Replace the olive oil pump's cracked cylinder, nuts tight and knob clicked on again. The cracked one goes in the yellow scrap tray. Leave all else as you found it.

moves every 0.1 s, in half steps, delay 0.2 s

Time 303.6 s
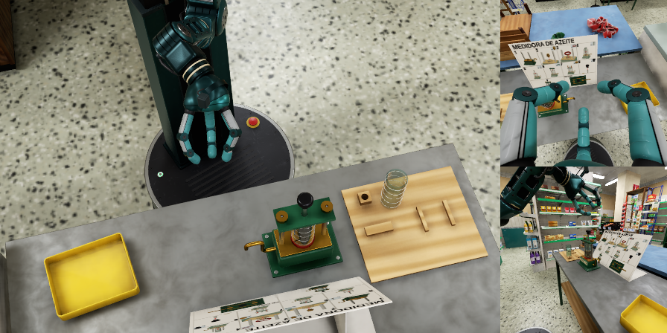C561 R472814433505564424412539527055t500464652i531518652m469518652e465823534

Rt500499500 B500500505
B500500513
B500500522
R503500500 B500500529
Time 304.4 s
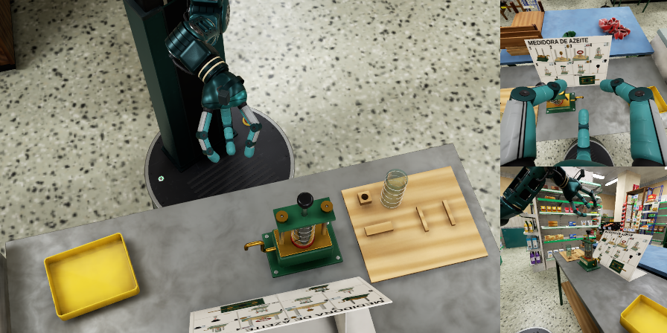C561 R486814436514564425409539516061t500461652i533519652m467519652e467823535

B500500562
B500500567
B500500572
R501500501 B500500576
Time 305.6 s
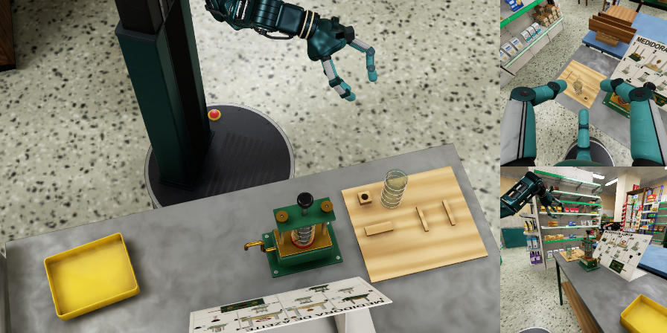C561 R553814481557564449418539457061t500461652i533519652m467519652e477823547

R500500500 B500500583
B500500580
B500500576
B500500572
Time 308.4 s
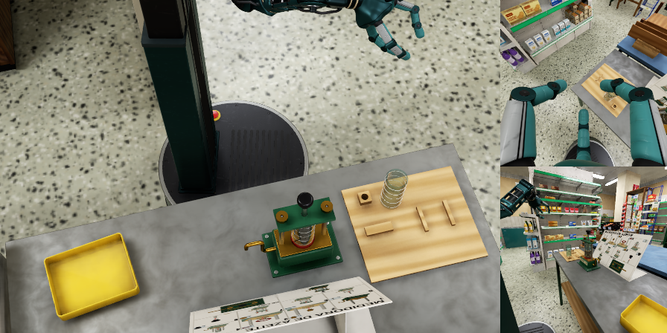C561 R576814498564564458425539446061t500461652i533519652m467519652e490823554

B514499428
B513499435
B512499443
R499500501 B510499452
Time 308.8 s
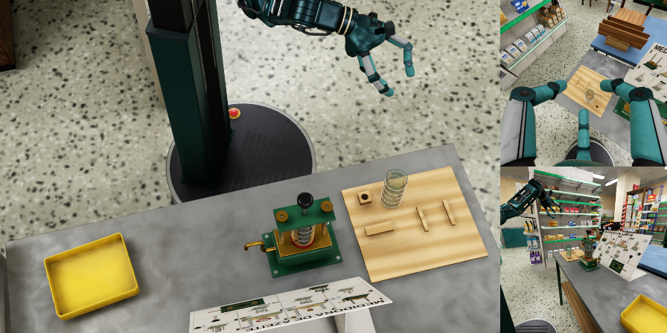C561 R565814473552564444415539465061t500461652i533519652m467519652e496823546

R501500501 B507499462
B505499473
B503500485
R500500503
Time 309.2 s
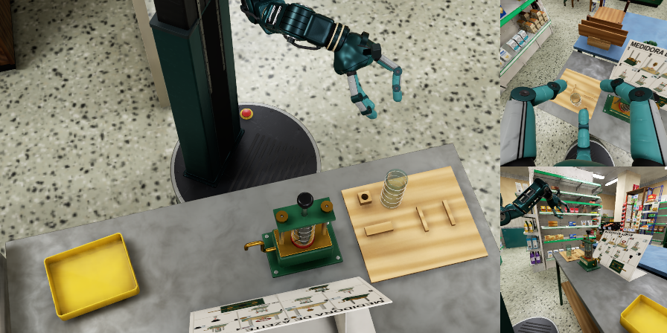C561 R559814462545564438411539475061t500461652i533519652m467519652e498823543

hold
hold
hold
hold
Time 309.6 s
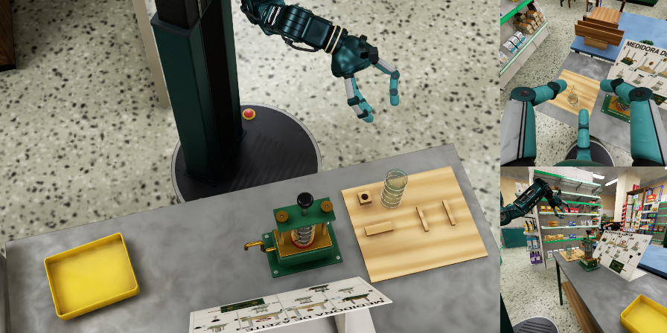C561 R558814461544564437411539476061t500461652i533519652m467519652e498823543

R485504484509508503500
R471510470520516505500
R462512459527520506500
R460512455529522507500
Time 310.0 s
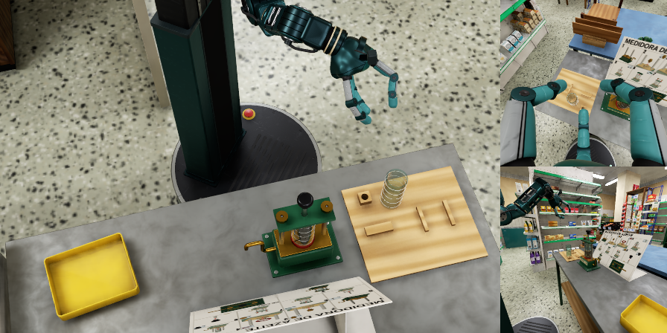C561 R556815459541567439410539481061t500461652i533519652m467519652e498823542

R459514453529524507500
R459514456529524507500
R459512456529522507500
R459512456529522507500
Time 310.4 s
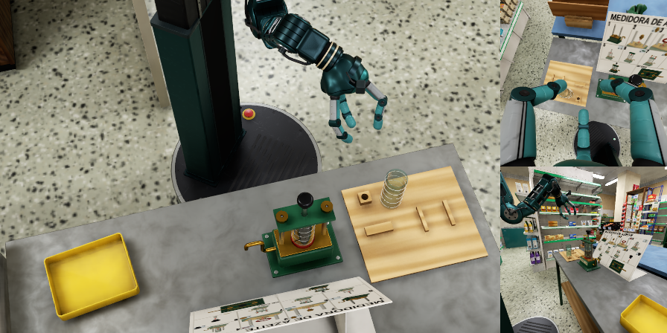C561 R547818450529581448407536504061t500461652i533519652m467519652e501821530

R459514456527522509500
R459514456527522509500
R460512455529522507500
R460512455529524507500
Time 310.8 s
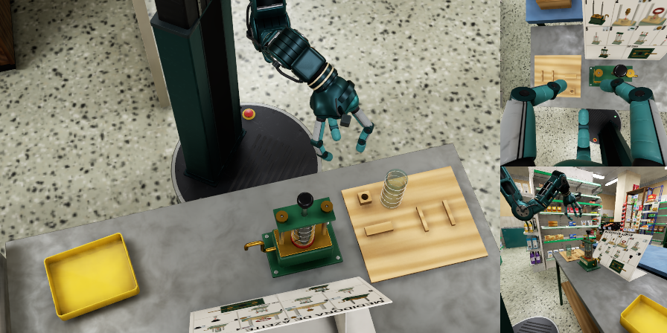C561 R538821441517591463407527525061t500461652i533519652m467519652e503818517

R459514456527524509500
R459516456526522508500
R457522455527522506500
R459530456527522506500
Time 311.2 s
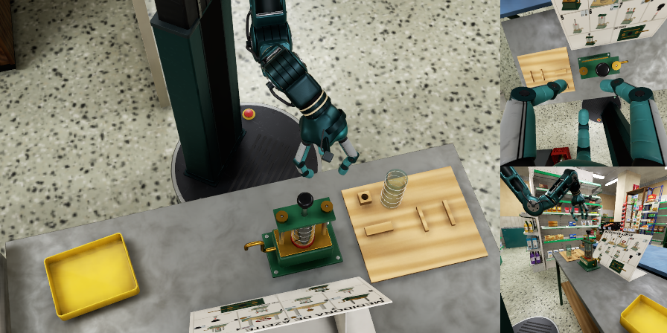C561 R528825431506598483413513547061t500461652i533519652m467519652e502810502

R468542464521518506500
R476550475514512505500
R490546488506506503500
R497534497501502501500
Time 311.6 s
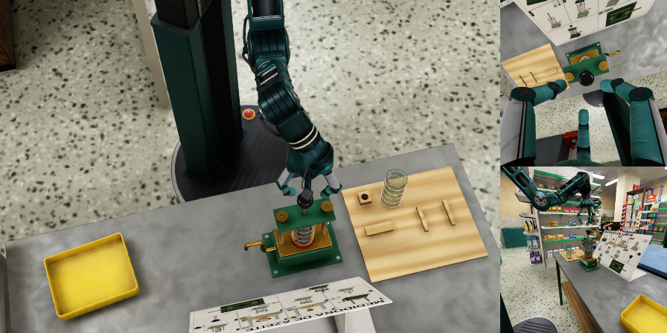C561 R521832424501600498419502559061t500461652i533519652m467519652e501805494

R500520503
hold
hold
hold
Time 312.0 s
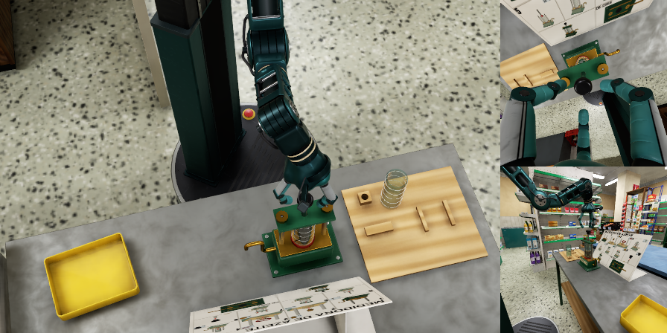C561 R520838424500600501420500560061t500461652i533519652m467519652e501806495

R500518497
R500534497
R501538499
R501530499
